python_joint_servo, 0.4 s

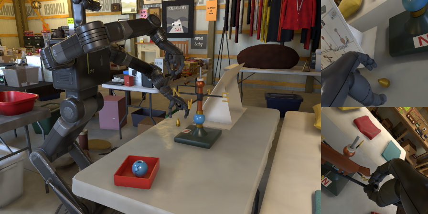R joints 108 24 -87 97 -109 87 -108, 514 -39 349, -1 -2 -100, 100 2 -1, 13, tips 14 31 124, 23 58 125, 6 60 126, -10 43 56, -22 42 51. L joints 52 47 -72 115 24 -86 86, 456 207 61, 0 0 -100, -94 -34 0, 68, tips 15 -5 124, 23 -88 126, 7 -89 126, -10 -40 66, -22 -39 60. Torso joints 315. Base. Camera 870 -1120 510, -35 90 -27, 93 36 -1
right.servo_j([1.879, 0.413, -1.519, 1.696, -1.907, 1.526, -1.889])
right.gripper.move(0.013)
right.move_thumb(0.014, 0.031, 0.124)
right.move_index(0.023, 0.058, 0.125)
right.move_middle(0.006, 0.060, 0.126)
right.move_ring(-0.010, 0.043, 0.056)
right.move_little(-0.022, 0.042, 0.051)
left.servo_j([0.903, 0.820, -1.261, 2.012, 0.422, -1.503, 1.492])
left.gripper.move(0.068)
left.move_thumb(0.015, -0.005, 0.124)
left.move_index(0.023, -0.088, 0.126)
left.move_middle(0.007, -0.089, 0.126)
left.move_ring(-0.010, -0.040, 0.066)
left.move_little(-0.022, -0.039, 0.060)
torso.move(0.315)
base.move(0.000, 0.000, 0.000)

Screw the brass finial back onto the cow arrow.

right.servo_j([1.940, 0.097, -1.515, 1.198, -1.893, 1.544, -1.991])
right.gripper.move(0.000)
right.move_thumb(0.016, 0.051, 0.117)
right.move_index(0.022, 0.049, 0.121)
right.move_middle(0.006, 0.049, 0.120)
right.move_ring(-0.010, 0.043, 0.055)
left.servo_j([0.903, 0.822, -1.260, 2.014, 0.423, -1.503, 1.493])
left.gripper.move(0.069)
left.move_middle(0.006, -0.089, 0.126)
left.move_ring(-0.010, -0.040, 0.065)
left.move_little(-0.021, -0.039, 0.060)
